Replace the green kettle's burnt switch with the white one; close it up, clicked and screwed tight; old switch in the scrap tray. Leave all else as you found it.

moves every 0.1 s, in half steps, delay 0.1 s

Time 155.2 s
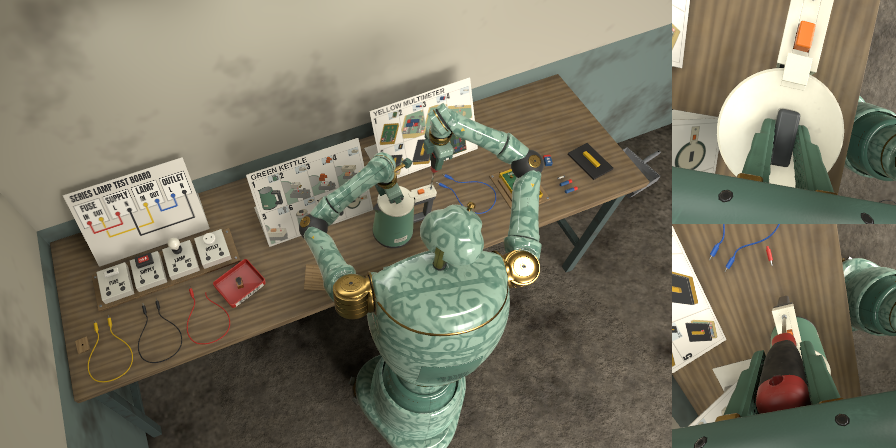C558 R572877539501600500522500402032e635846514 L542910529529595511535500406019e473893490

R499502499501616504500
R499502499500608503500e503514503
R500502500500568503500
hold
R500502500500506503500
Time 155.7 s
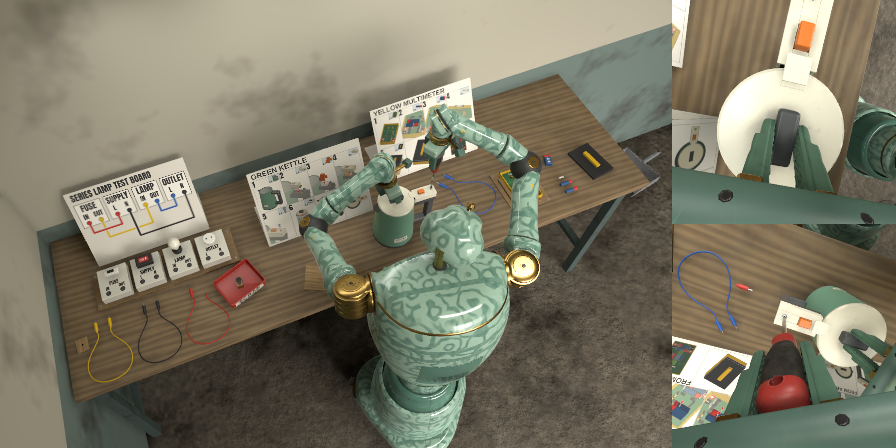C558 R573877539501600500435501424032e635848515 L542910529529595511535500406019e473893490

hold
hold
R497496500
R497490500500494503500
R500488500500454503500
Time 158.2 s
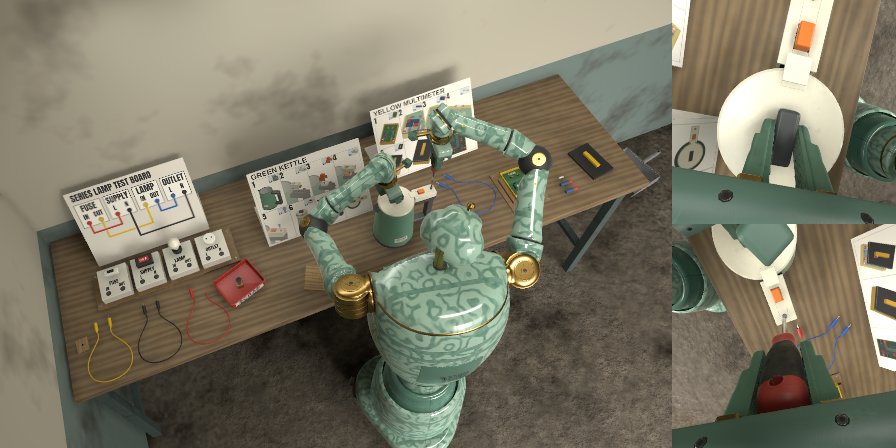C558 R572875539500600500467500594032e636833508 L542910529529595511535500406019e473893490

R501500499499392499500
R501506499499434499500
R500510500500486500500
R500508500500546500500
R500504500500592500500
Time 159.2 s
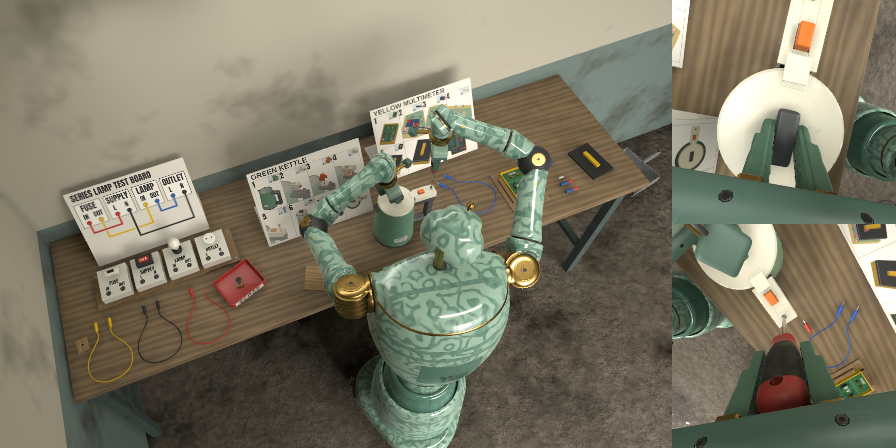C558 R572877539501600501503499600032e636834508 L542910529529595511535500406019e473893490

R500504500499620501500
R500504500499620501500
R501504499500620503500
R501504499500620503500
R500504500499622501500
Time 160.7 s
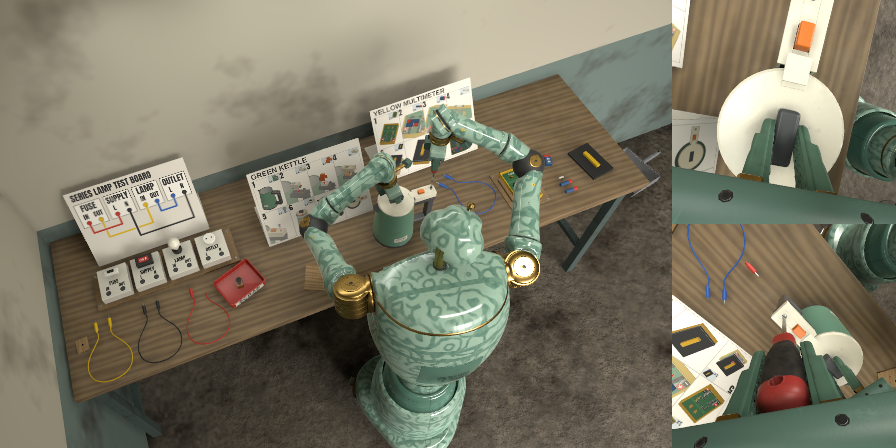C558 R572877539501600500481500402032e635845513 L542910529529595511535500406019e473893490

R500502500500572503500
hold
hold
hold
R499496499
R499490499501496501500
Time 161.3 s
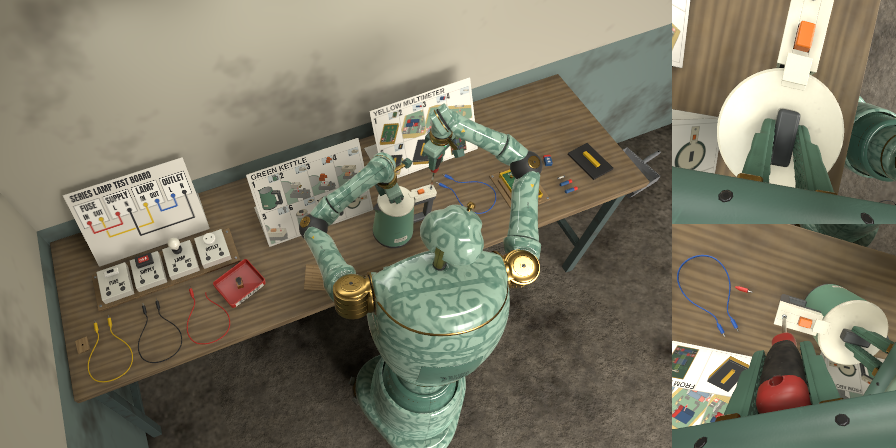C558 R573877539501600500434500425032e635848515 L542910529529595511535500406019e473893490

R500490500500454503500
R500494500499410501500
R500498500500388500500
R500498500500384500500
R500500500500384500500
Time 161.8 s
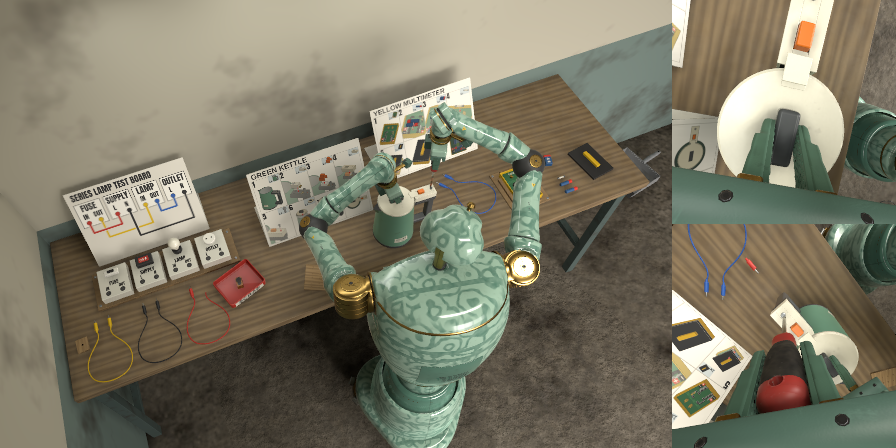C558 R572876539500600500496500400032e635845513 L542910529529595511535500406019e473893490

R500500500500386500500
R501498499501384499500
R501498499501384499500
R500498500500386500500
R500498500500384500500
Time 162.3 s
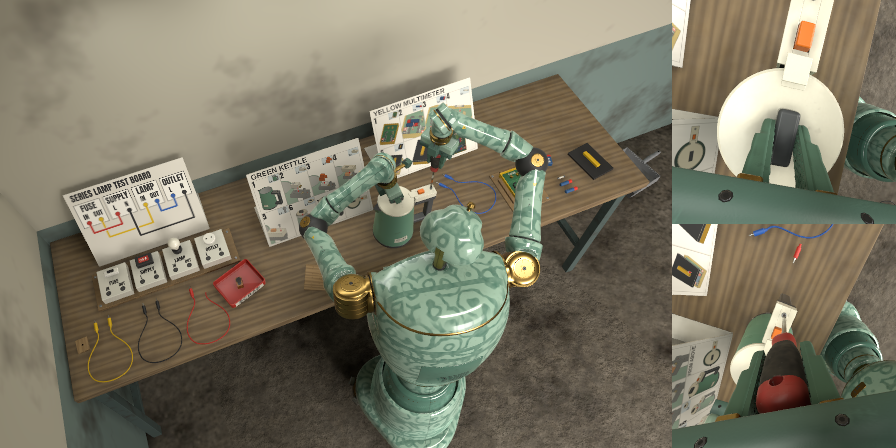C558 R572876539500600500587500451032e636840511 L542910529529595511535500406019e473893490

R500498500500384500500
R501500499499384499500
R500498500500384500500
R499498499500384500500
R500500497500384500500
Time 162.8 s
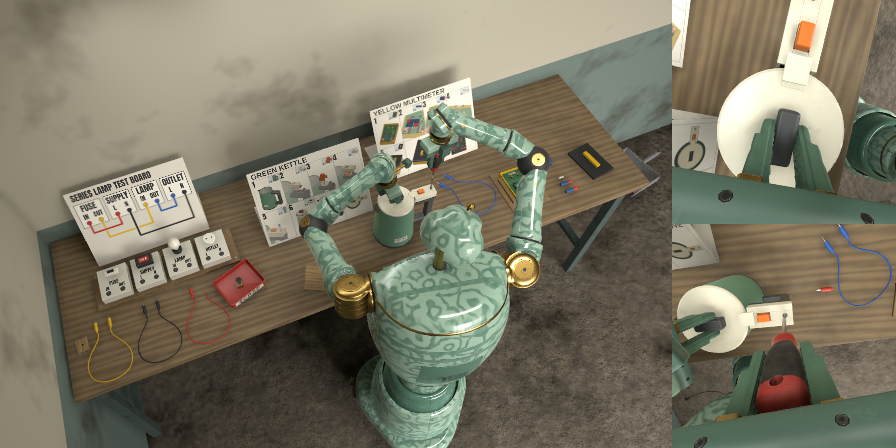C558 R572876539500600500584500555032e636836509 L542910529529595511535500406019e473893490

R501500499500384500500
R501498499500384500500e500498500
R500498500500384500500
R501500499499384499500
R501500499499384499500
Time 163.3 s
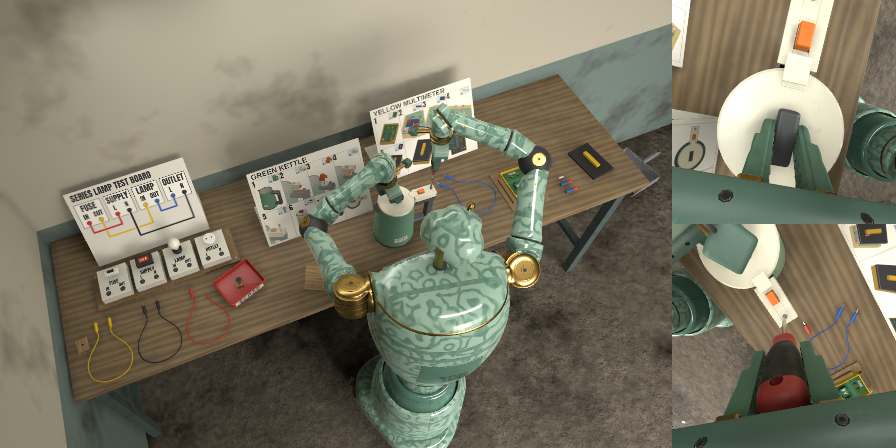C558 R572876539500600500489500599032e636834508 L542910529529595511535500406019e473893490

R501498499500384500500
R501500499500390500500
R500506500500432500500
R500512500500484500500
R500508500500546500500
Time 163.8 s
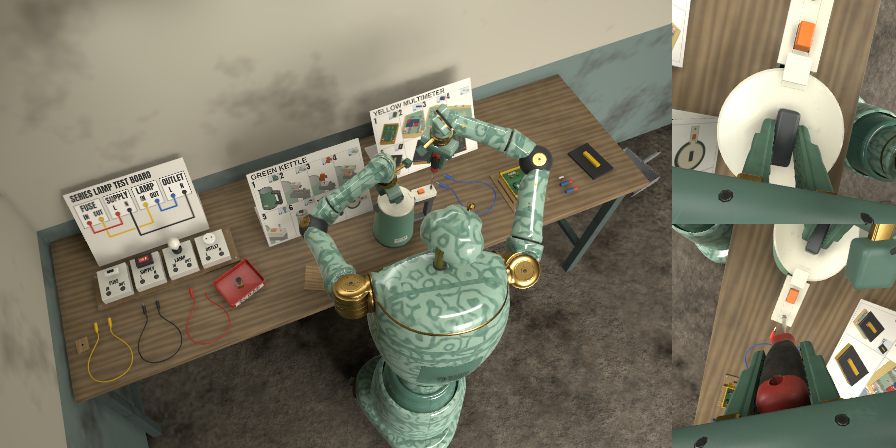C558 R572877539500600500418500558032e636832507 L542910529529595511535500406019e473893490

R500506500500594500500
R500506500499614501500
R500506500499618501500
R500506500500620500500
R500506500500622500500
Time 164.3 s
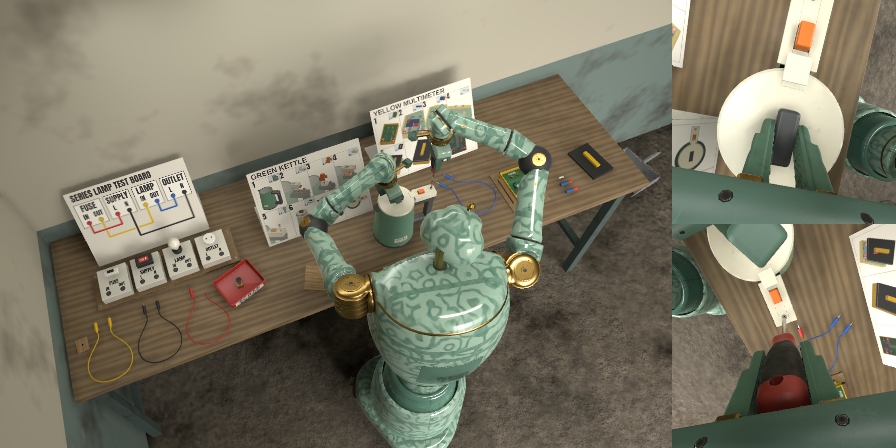C558 R572877539500600500492500600032e636834508 L542910529529595511535500406019e473893490

R501506499499620501500
R501506499499620501500
R501506499499622501500e499520511
R499506499499622501500
R499506499499620501500
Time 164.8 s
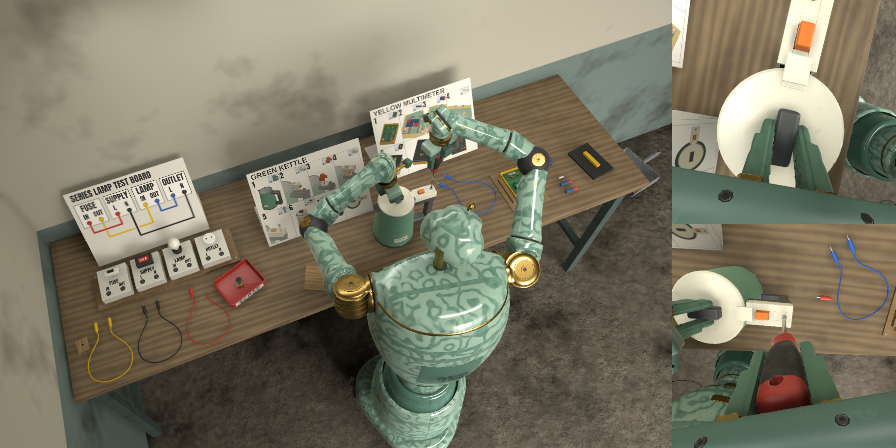C558 R572877539501600501585499552032e636836509 L542910529529595511535500406019e473893490

R500506497500620503500
R501504499500620503500
R500504500498622504500
R500504500498620504500
R499504499500620503500
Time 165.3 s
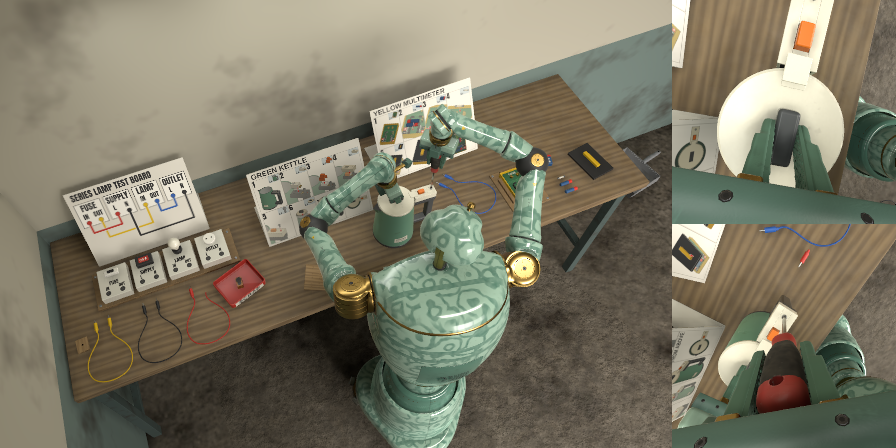C558 R572877539501600501585500447032e636840511 L542910529529595511535500406019e473893490

R499504499500622503500
R500504500500620503500e502530511
R500504500500620503500 L501502499
R500504500500622503500
R499504499501620504500
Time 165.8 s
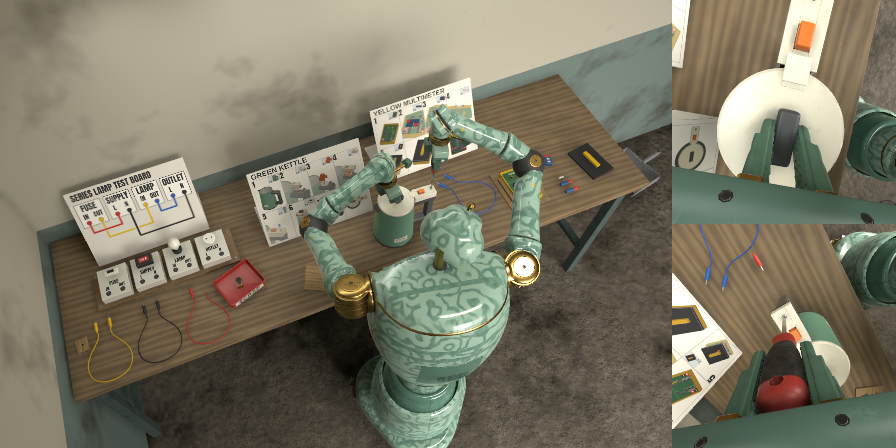C558 R572877539501600500491500400032e635844513 L542910529529595511535500406019e473893490

R499504499501612504500
R500504500500572503500
R500504500500528503500
R500504500500508503500
hold
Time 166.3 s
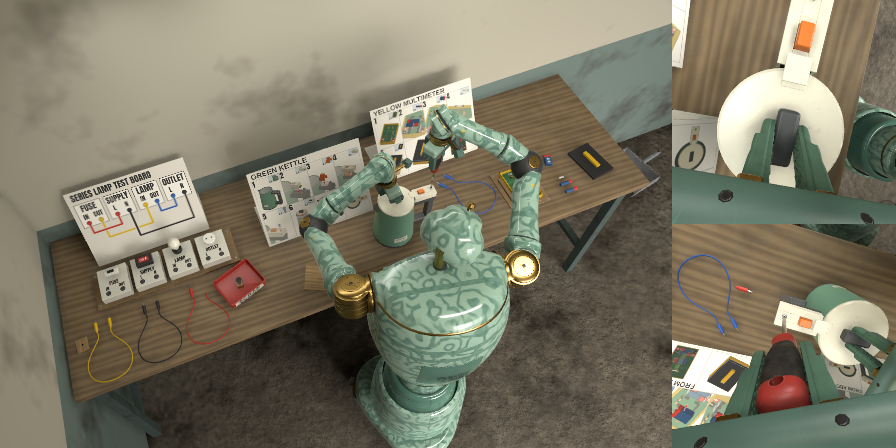C558 R573877539501600500434501425032e635848514 L542910529529595511535500406019e473893490

hold
R499498499
R499492499500496503500
R500490500499454501500
R500494500499408501500
R500498500500388500500
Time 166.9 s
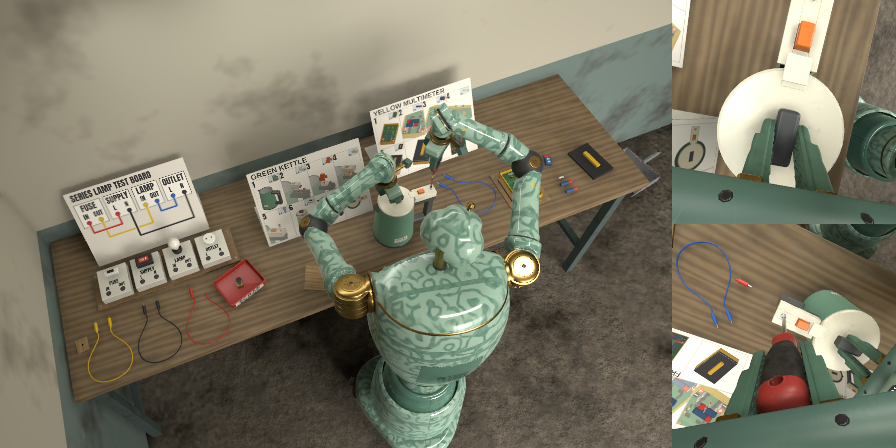C558 R572876539500600499454499411032e635846514 L542910529529595511535500406019e473893490

R500498500500386500500
R500498500500384500500
R500500500500384500500
R500498500500386500500
R500498500500384500500
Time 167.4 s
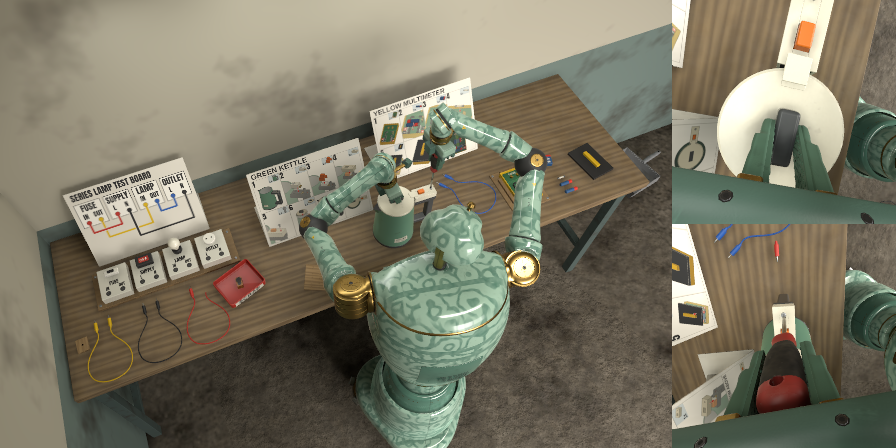C558 R572876539500600499558499418032e636841512 L542910529529595511535500406019e473893490

R500498500500382500500e503492494
R501500499500384500500
R500500500500384500500
R499498499500384500500
R499498499500386500500
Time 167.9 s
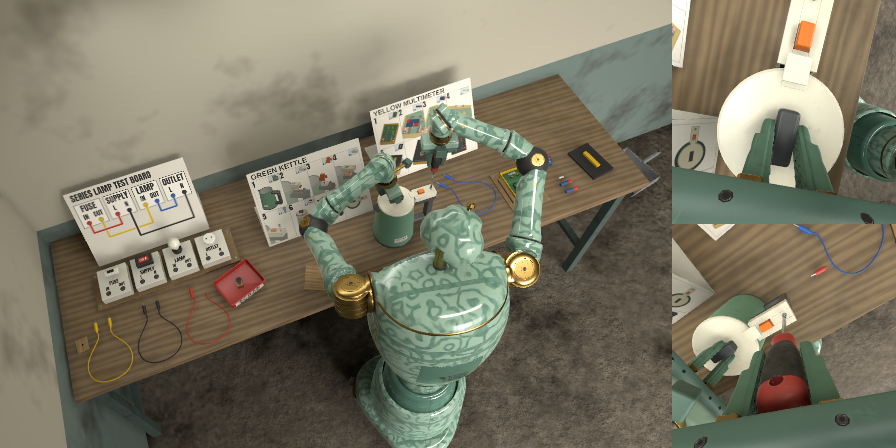C558 R572876539500600500599500515032e636838510 L542910529529595511535500406019e473893490

R501498499500384500500
R501500499500382500500
R501500499500384500500
R501498499500386500500
R501498499499386499500
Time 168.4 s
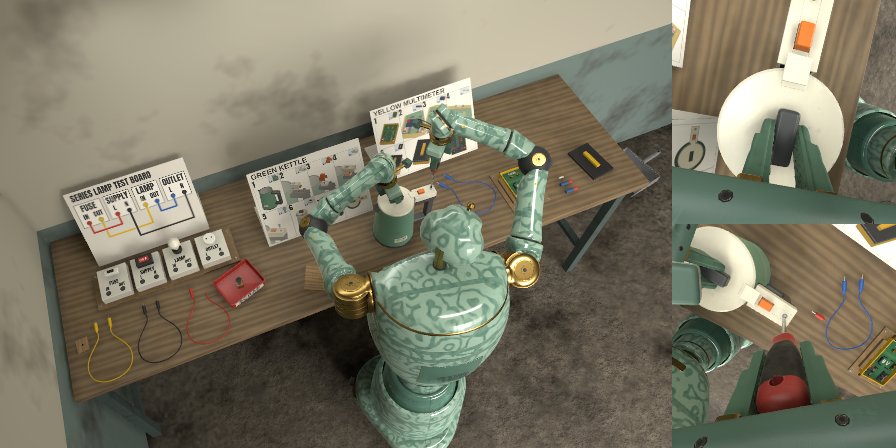C558 R572876539500600500532500595032e636835508 L542910529529595511535500406019e473893490

R501498499499384499500
R499498499500384500500
R500500500500382500500
R501500499499392499500
R501504499500432500500
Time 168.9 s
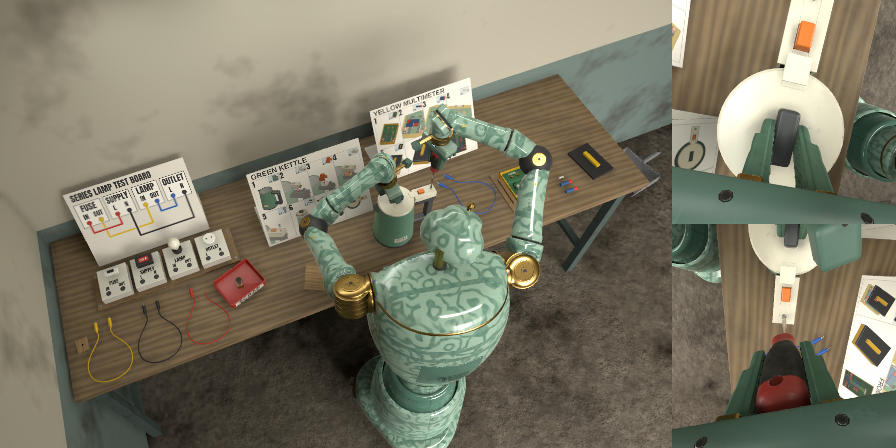C558 R572876539500600500431500572032e636832507 L542910529529595511535500406019e473893490

R500508500500484500500
R500508500500544500500
R500504500500592500500
R500504500500614500500e502516509
R500504500499620501500
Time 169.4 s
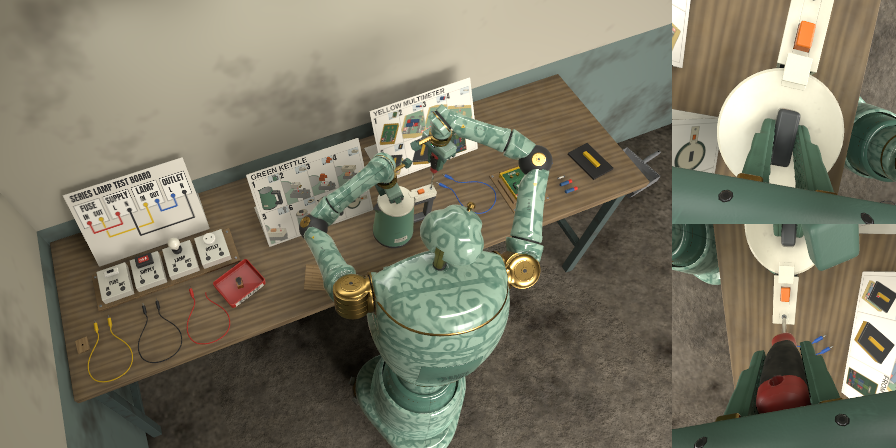C558 R572877539500600500450500587032e636832507 L542910529529595511535500406019e473893490

R501504499500622503500
R501504499501622501500
R500504500499622501500
R500504500499620501500
R499504499499620501500
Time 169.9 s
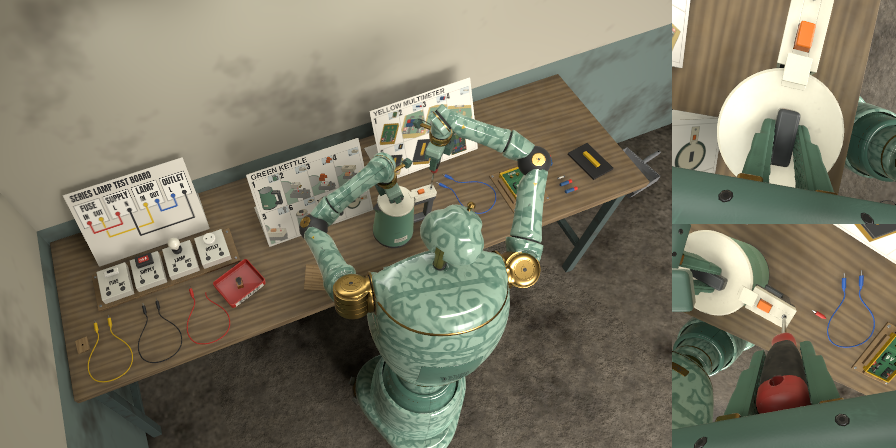C558 R572877539500600501546499589032e636835509 L542910529529595511535500406019e473893490

R500504497499620501500
R501504499500620503500
R501504499500620503500
R500504500499622501500
R499504499499622501500
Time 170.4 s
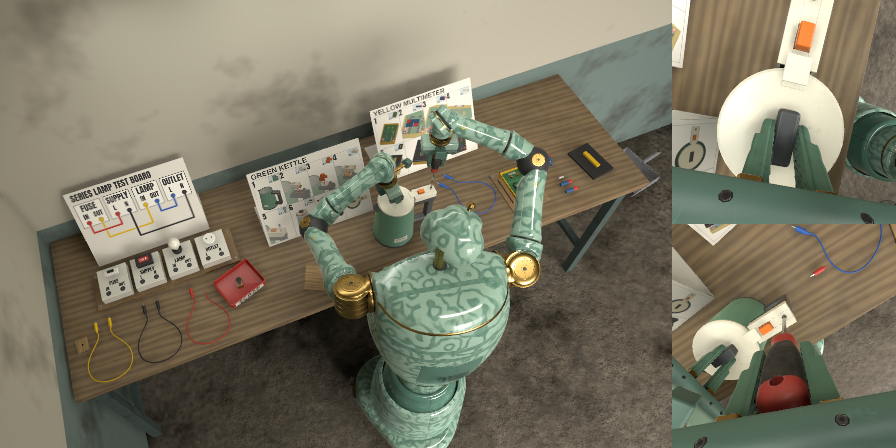C558 R572877539501600501599499489032e637838510 L542910529529595511535500406019e473893490

R500504497500620503500e502526511
R501504499500620503500
R500504500498620504500
R500504500500620503500
R499504499500622503500
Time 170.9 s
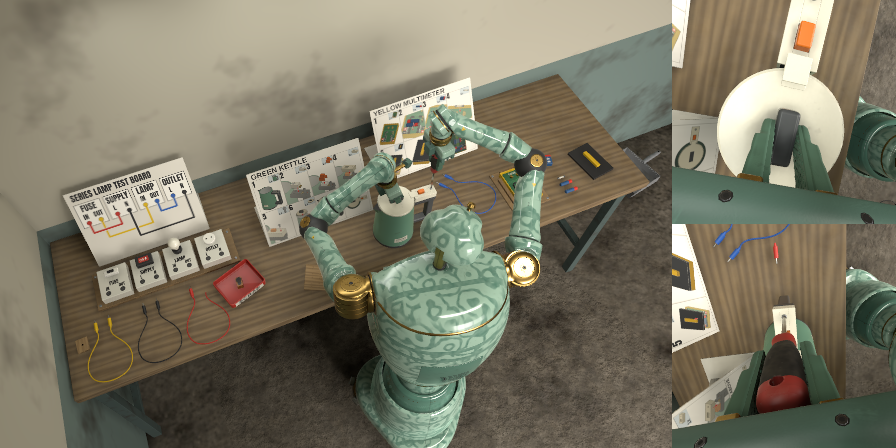C558 R572877539501600500535500407032e636842512 L542910529529595511535500406019e473893490

R499504499500622503500
R499504499500620503500
R500504500500612503500
R500502500500572503500
R500502500500528503500
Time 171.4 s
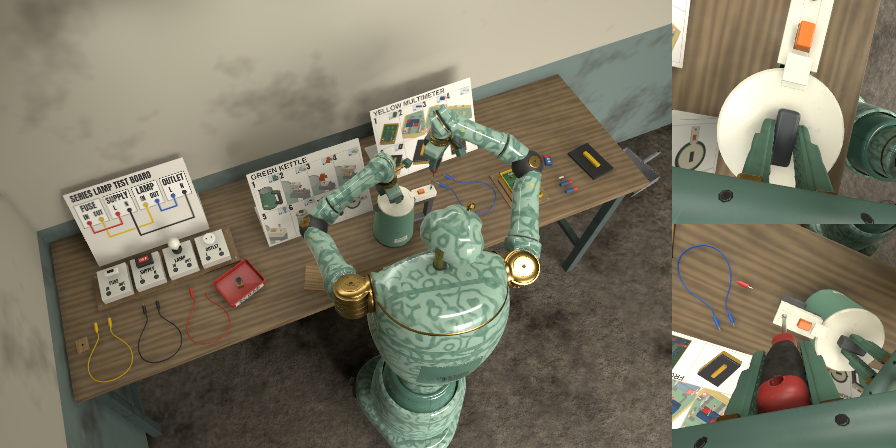C558 R572878539501600500438501422032e635846514 L542910529529595511535500406019e473893490

R499502499500508503500
hold
hold
R500496500
R500490500500494503500
R499490499500454503500
